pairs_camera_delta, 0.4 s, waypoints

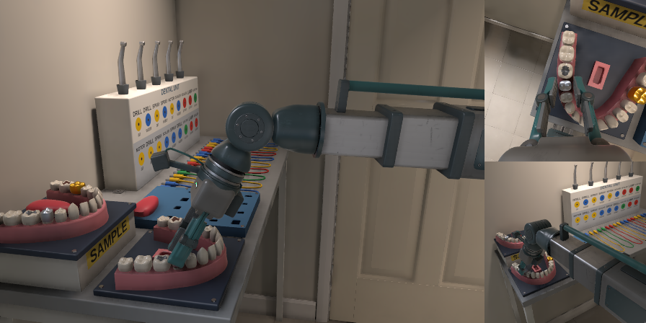R -101 141 634, -49 85 18, -16 -29 94, 28. Base. Camera 1241, -1 -96 -30

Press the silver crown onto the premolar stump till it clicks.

position x=+0 y=-11 z=-3 rotation rx=+2.5 ry=+4.6 rz=-15.2
